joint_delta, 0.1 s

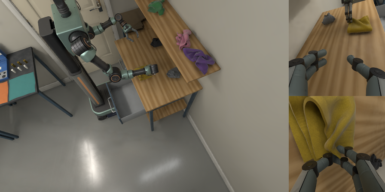R joints 21 17 66 52 -91 -96, 524 -239 847, 2 59 -81, 3 81 59, 0, tips 0 -6 146, 12 7 148, -12 -4 143. L joints 2 3 103 52 -79 3, 509 80 960, 35 -74 -57, -92 -17 -34, 44, tips 0 31 145, 12 -30 147, -12 -30 146. Torso joints 807. Base. Camera 226 -1108 2148, 11 43 -90, 93 -36 -6

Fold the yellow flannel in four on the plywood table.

R505500497499498500500t500523487i500478488m500491495 L500500500500500500501t500500500i500500500m500500500 B500500500
